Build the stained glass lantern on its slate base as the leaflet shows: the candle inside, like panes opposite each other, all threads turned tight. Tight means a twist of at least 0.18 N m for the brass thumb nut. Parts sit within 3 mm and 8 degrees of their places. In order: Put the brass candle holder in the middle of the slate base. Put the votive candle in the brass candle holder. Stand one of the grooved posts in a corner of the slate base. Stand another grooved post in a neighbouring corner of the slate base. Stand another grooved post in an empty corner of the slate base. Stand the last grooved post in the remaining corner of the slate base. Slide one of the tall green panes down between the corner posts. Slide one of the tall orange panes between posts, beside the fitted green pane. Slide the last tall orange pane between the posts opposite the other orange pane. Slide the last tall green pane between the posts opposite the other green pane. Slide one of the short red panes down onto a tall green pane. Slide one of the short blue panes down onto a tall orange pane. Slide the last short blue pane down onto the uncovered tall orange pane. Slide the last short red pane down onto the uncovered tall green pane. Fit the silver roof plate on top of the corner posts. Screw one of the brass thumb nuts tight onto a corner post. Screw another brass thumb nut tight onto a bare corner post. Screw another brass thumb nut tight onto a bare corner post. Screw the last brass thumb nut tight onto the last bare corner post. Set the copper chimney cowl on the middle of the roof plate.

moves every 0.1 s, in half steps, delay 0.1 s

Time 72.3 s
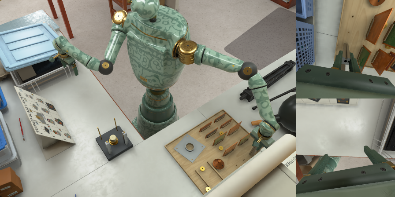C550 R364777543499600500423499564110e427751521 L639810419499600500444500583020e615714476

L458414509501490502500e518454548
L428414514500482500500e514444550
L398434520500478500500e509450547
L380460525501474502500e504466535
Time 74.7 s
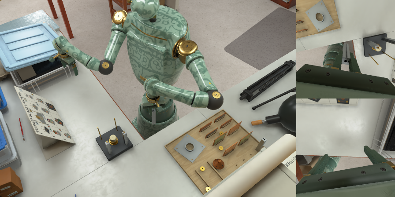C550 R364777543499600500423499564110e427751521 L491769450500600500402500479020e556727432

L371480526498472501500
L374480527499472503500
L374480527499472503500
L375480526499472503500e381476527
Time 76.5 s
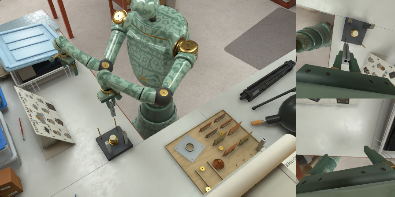C550 R364778543499600500423499564110e427751521 L440767460500600500418500443020e508726440

L503524501
L503528501
L501524502
L501520502e503502498
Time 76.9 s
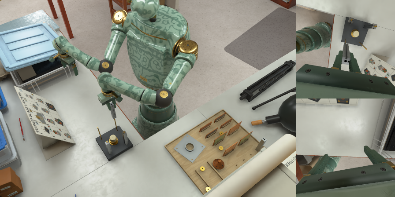C550 R364778543499600500423499564110e427751521 L440773460500600500418500443020e509729441

L501516502e501494497
hold
hold
hold
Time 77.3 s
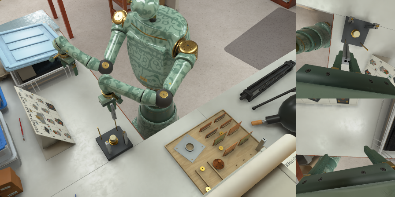C550 R364778543499600500423499564110e427751521 L440775460500600500418500443020e509729440

L500520500
L500544500
L501570502
L501586502
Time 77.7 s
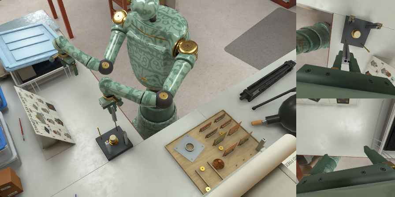C550 R364778543499600500423499564110e427751521 L440784460500600500418500443020e510734441

L501596502500500500500e503546512
L501592502e502540513
L501574502
L501554502
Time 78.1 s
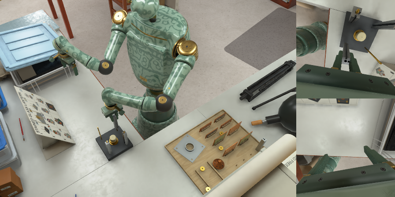C550 R364778543499600500423499564110e427751521 L440803460500600500418500443020e510743444

L501536502
L501520502
L501508502
hold
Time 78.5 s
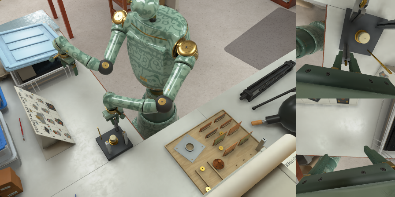C550 R364778543499600500423499564110e427751521 L440809460500600500418500443020e510746446

hold
L501500502500500500520
hold
hold
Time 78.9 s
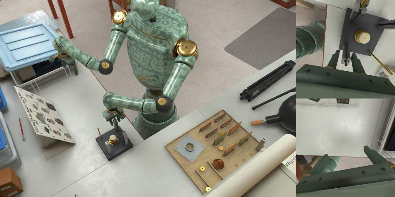C550 R364778543499600500423499564110e427751521 L440809461500600500418500443040e510746446

hold
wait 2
L502482499
L502462499
L500450500
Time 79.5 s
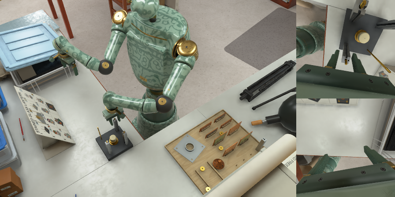C550 R364778543499600500423499564110e427751521 L440805460500600500418500443040e511744445

L503446501
L522438497
L547432495
L583454488
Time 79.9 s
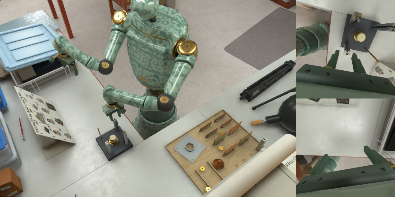C550 R364778543499600500423499564110e427751521 L445792460500600500418500443040e515737440

L616482483
L632500482
L632504482
L632504482
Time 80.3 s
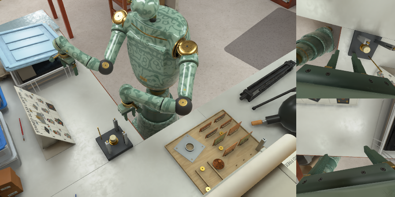C550 R364778543499600500423499564110e427751521 L470790455499600500418499443040e540736434

L635504482
L633504483
L634504481
L632504482
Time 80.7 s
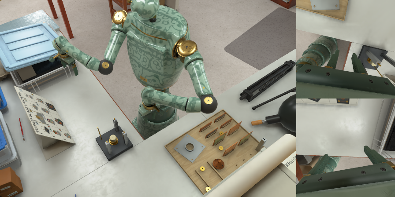C550 R364778543499600500423499564110e427751521 L499791451499600499418499443040e570732437

L632504482
L632504482
L632504482
L632502482502500499500
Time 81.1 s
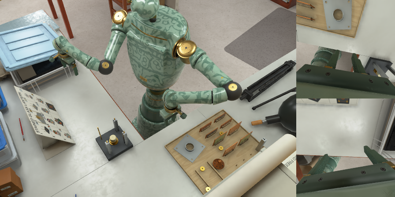C550 R364778543499600500423499564110e427751521 L527792447499600499418499443040e598720451

L630502483
L629502481
L629502481e553442594
L631502480
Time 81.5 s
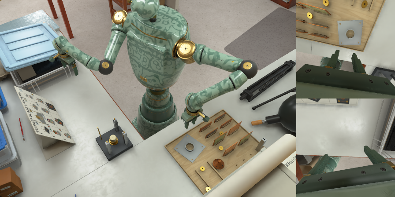C550 R364778543499600500423499564110e427751521 L555793442500600500417500444040e613705472

L632504482
L632504482
L629502481e513476556
L629502481e511486545
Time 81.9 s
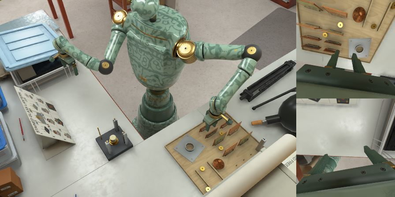C550 R364778543499600500423499564110e427751521 L583794438499600500417500444040e617697487

L629502481e508492533
L629502481e506500523
L629502481e504508514
L629502481e504514502
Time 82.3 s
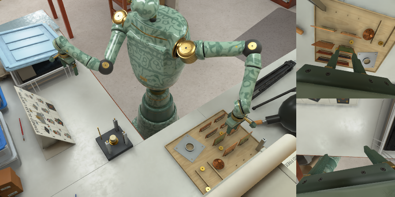C550 R364778543499600500423499564110e427751521 L611795434499600500418500443040e619697492

L629504481e503522491
L629504481e502530482
L626504481499502498500
L611506483
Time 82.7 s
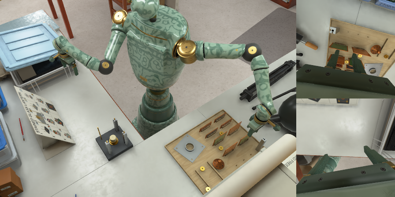C550 R364777543499600500423499564110e427751521 L639795430499600500417499444040e619704488

L589512486
L554520491
L520526494
L501522497
